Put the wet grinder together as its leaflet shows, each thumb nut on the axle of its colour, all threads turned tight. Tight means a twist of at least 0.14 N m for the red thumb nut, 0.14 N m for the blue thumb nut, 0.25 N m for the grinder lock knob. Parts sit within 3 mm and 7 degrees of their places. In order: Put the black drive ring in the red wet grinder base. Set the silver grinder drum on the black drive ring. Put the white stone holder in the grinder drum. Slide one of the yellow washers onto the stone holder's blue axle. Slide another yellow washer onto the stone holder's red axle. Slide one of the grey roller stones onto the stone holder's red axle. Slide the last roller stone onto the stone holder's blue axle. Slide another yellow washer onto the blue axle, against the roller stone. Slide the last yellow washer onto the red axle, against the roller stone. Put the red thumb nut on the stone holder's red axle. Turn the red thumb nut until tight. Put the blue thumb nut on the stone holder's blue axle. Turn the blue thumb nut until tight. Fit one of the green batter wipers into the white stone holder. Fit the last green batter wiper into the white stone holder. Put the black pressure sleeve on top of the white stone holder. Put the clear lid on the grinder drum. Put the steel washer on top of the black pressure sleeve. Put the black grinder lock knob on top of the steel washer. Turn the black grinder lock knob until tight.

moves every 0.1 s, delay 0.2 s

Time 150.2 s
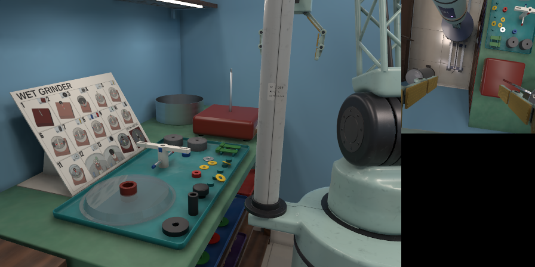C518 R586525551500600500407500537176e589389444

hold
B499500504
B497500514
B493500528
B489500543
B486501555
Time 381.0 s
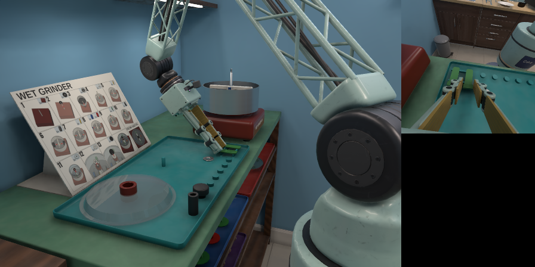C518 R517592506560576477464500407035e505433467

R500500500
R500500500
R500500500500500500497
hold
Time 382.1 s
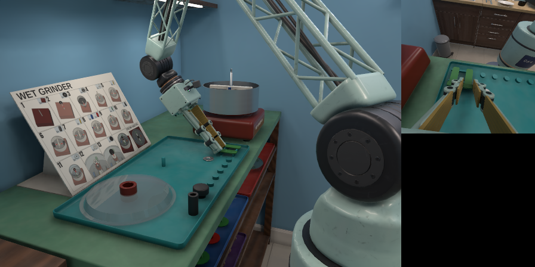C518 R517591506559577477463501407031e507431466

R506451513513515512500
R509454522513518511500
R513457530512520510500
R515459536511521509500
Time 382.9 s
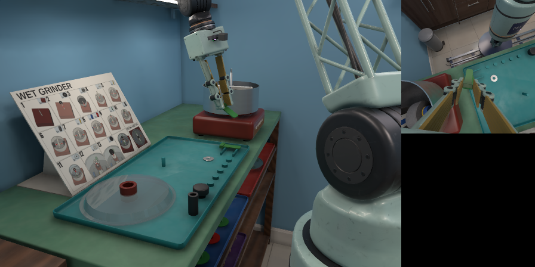C518 R524555523527596489424514437031e539404445

R517464540508522509500
R518468541507522509500
R518477544505522507500
R521486548504523504500
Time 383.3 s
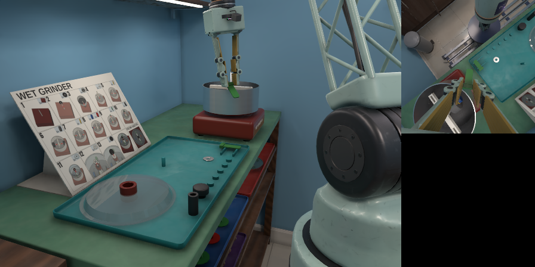C518 R531539539511599495406508466031e551400442

R521495551503523502500
R522499552502523501500
R523502553502522501500
R521504554502522500500
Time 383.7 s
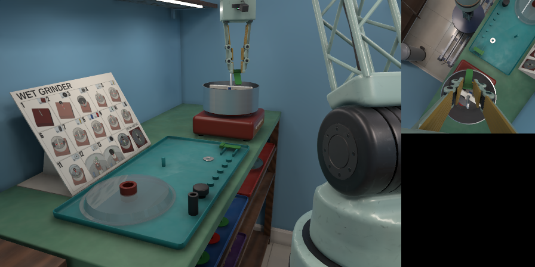C518 R539531558502600498400502499031e557404451

R515503547502519500500
R505505539502515500500
R489506527502509500500
R475508517502504499500
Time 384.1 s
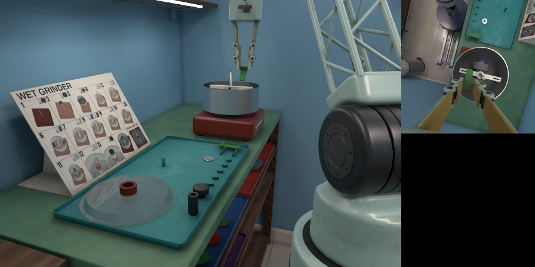C518 R548531578500600498404501529031e561414467

R474505505502501499500
R481500495
R488492485
R488488479
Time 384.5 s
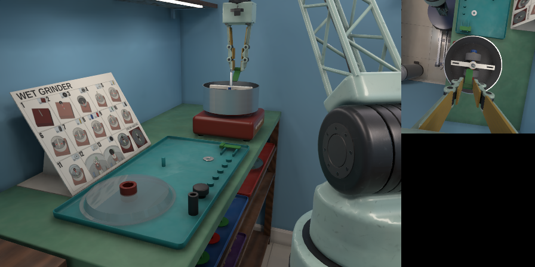C518 R542533586500600498407501537031e557420474

R490488476
R491492477
R489497485
R485498495
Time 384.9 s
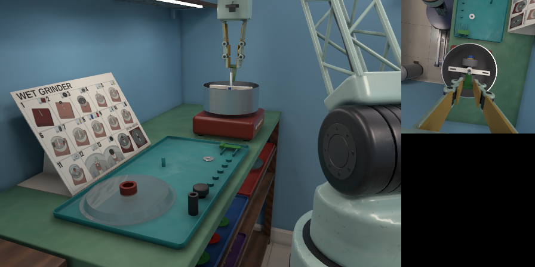C518 R537529579500600502407500537032e556414466

R473501505
R463503510
R463504509499500500500
R471504505
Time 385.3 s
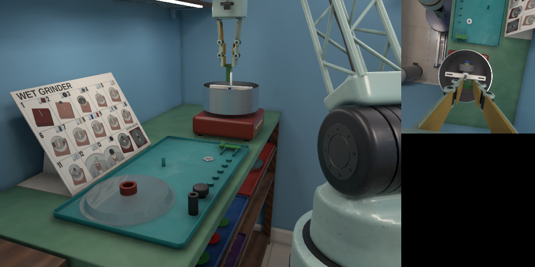C518 R530528576500600500407500537031e553413464

R485502503
R494501501
hold
hold
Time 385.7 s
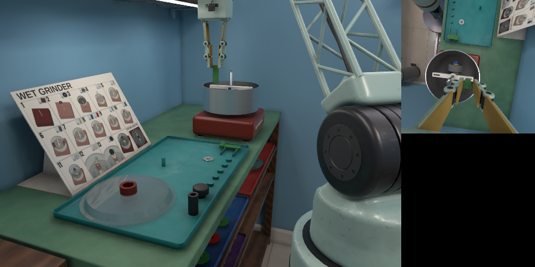C518 R518529579501600499407501537031e546418469

hold
R500502501500499500500
R499503501
R499503501501499500500
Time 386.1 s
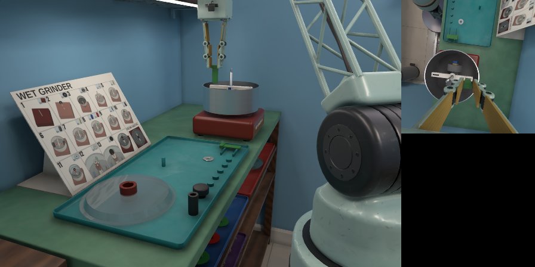C518 R518529579500600499407500537031e547418468

R499502500
R500503499
R500508500
R500509500
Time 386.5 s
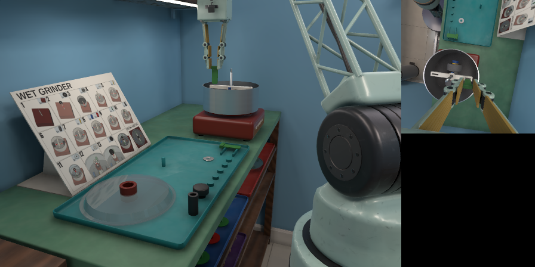C518 R518530579500600500407500536031e546418468

R500509500
R500509500
hold
hold
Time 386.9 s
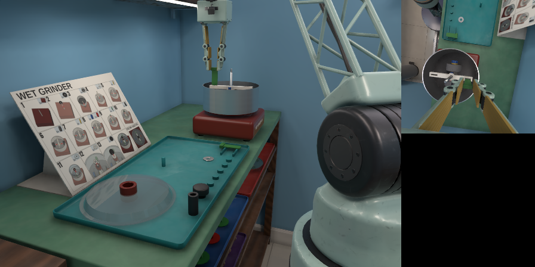C518 R518532580500600501407500536032e546418468

R501502499
R501499499
R501498499
hold
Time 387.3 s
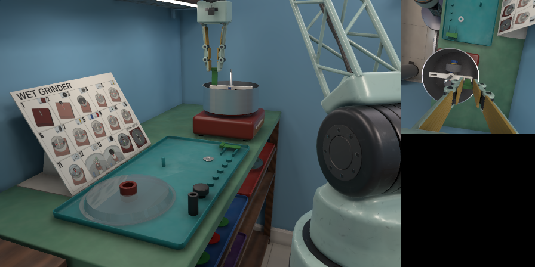C518 R518532579500600501407500536031e546418468

hold
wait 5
R499499500
hold
R500501499
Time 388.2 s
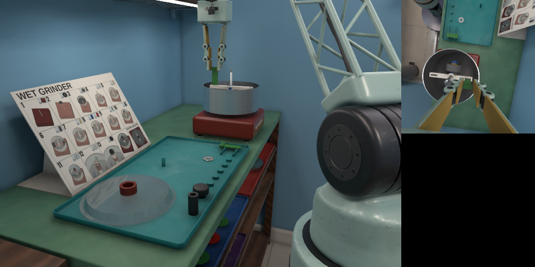C518 R518532579500600500407500536031e546418468

R500505499
R500508499
R500508500
hold
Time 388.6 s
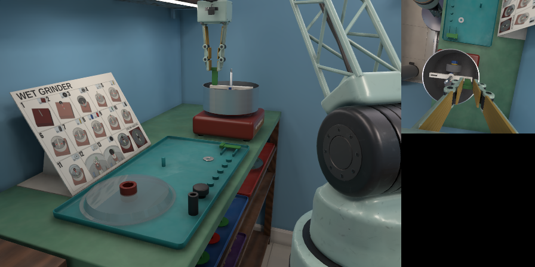C518 R518532579500600500407500536031e546418468

R500501500
hold
hold
hold
R500510499
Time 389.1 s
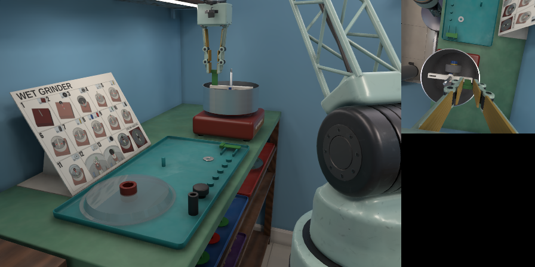C518 R518534579500600500407500536031e546418469

R500521498500501500500
R500526498
R499522498500501500500
R500517499
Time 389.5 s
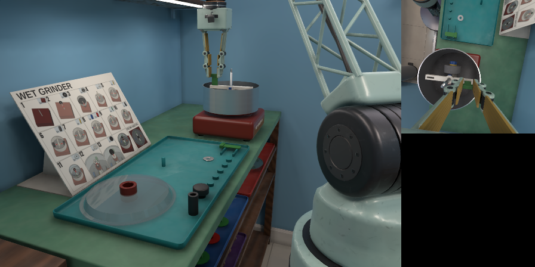C518 R518540578500600500407500537031e546419469

R500513500
R500507500
hold
hold
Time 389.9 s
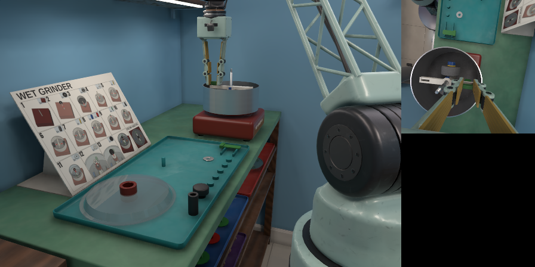C518 R518547578500600500407500537031e545420471

hold
R500500500500500500508
hold
hold
hold
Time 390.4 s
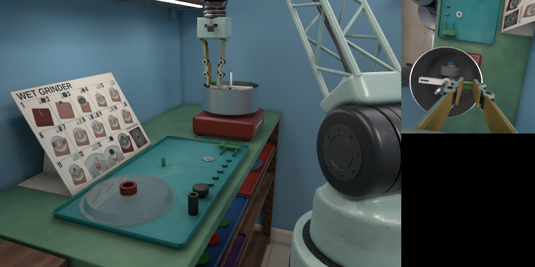C518 R518547578500600500407500537033e545420471

hold
hold
hold
R500489499500496500500
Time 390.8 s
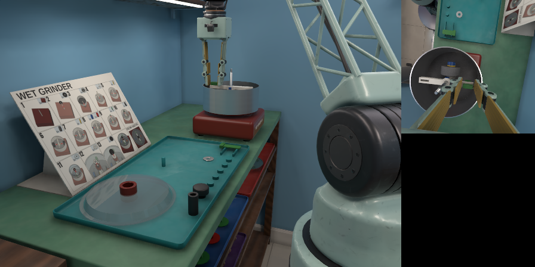C518 R518547578500600500407500537040e545420471

R500478496500492500497
R501471486500487500500
R502474475499482499500
R503483461499477498500
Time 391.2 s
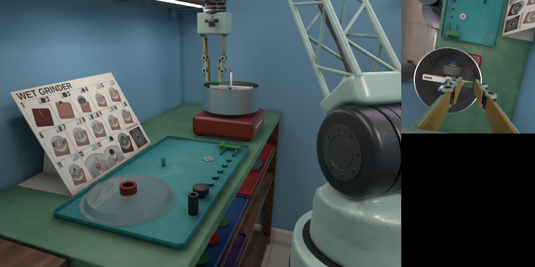C518 R518541577500600500405500530039e546419470

R503493452498474498500
R503503446497473497500
R504510448496473495500
R504518451494473493500
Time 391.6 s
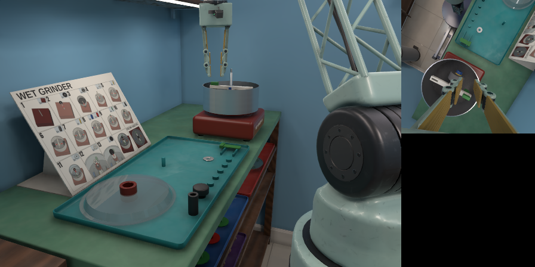C518 R518536560502600500400502497036e547409457

R503525454492473491500
R503533457490473489500
R502538459489473487500
R503541462487474487500
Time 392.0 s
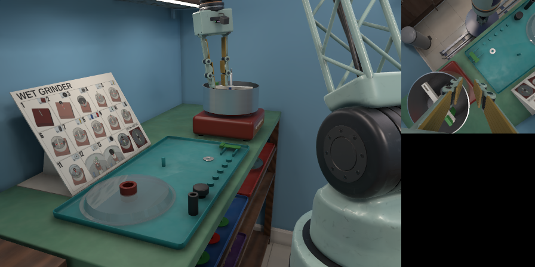C518 R520544540512599496409510459036e545403446

R502542464486475487500
R503544469484476486500
R501545475483477486500
R501546483483480485500
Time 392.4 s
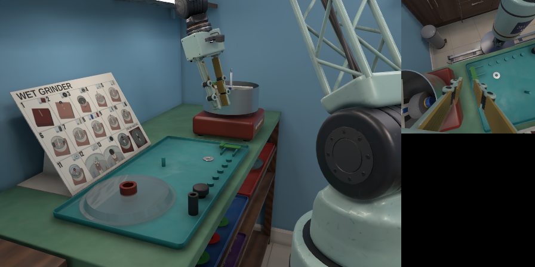C518 R521560525532594488433513427036e535407449

R501543488483483485500
R500535494486487487500
R501525498490492491500
R501512499495496495500
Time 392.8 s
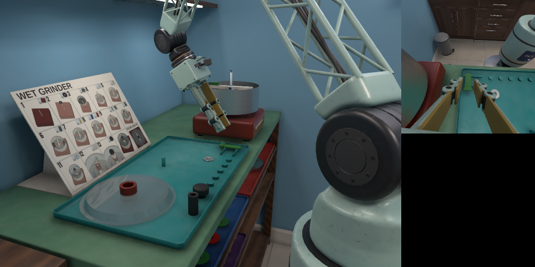C518 R521578518554582479458504409036e519422463

hold
R500500500
hold
hold
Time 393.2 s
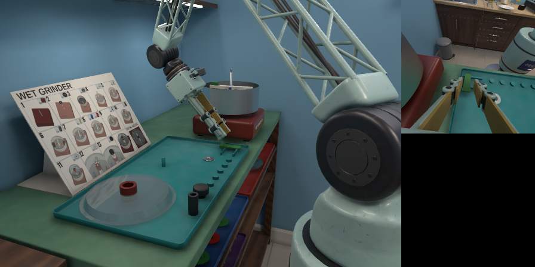C518 R521583517560576476463500407036e511431469

hold
R506505497
R511509495
R513512494500500501500
R510513495
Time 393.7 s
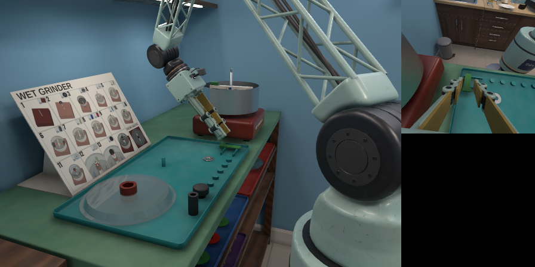C518 R522583517560577476463500407036e512431469

R507512497
R502511498
R499506498
R497501497
